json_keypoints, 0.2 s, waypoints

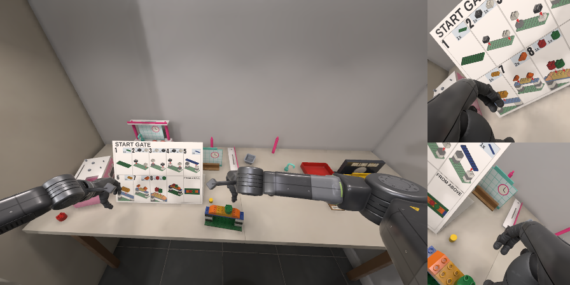R 449 -56 961, 0 0 -100, 99 11 0, 48, tips 15 15 124, 24 78 125, 6 78 125, -10 41 65, -21 40 59. L 419 417 937, 0 0 -100, -99 -15 0, 48, tips 15 -15 124, 23 -78 125, 6 -78 125, -10 -40 66, -22 -39 59. Base. Camera 78 6 1485, 80 3 -60, 3 -100 0
{"right": {"points": [449.5, -55.7, 1080.8, 415.4, -59.6, 960.9, 483.4, -51.8, 960.8], "thumb": [14.8, 14.7, 124.3], "index": [23.8, 78.3, 124.9], "middle": [5.9, 78.0, 124.8], "ring": [-9.8, 40.5, 65.4], "little": [-21.3, 39.5, 58.6]}, "left": {"points": [419.4, 416.9, 1057.2, 385.2, 411.6, 937.3, 452.9, 421.6, 937.1], "thumb": [15.2, -14.8, 124.3], "index": [23.2, -78.3, 125.1], "middle": [6.4, -78.1, 124.8], "ring": [-9.9, -40.3, 66.2], "little": [-21.6, -39.3, 59.5]}, "base": [0.0, 0.0, 0.000]}

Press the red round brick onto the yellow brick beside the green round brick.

{"right": {"points": [503.0, -76.0, 1097.9, 468.9, -79.6, 977.9, 537.0, -72.4, 977.9], "thumb": [14.7, 14.9, 124.3], "index": [23.7, 78.4, 124.9], "middle": [5.9, 77.1, 124.9], "ring": [-9.8, 40.6, 65.9], "little": [-21.5, 39.6, 59.4]}, "left": {"points": [435.5, 474.0, 1060.7, 402.5, 464.2, 940.9, 467.6, 484.1, 940.6], "thumb": [14.5, -14.4, 123.6], "ring": [-9.9, -40.4, 66.3], "little": [-20.9, -39.3, 58.8]}}
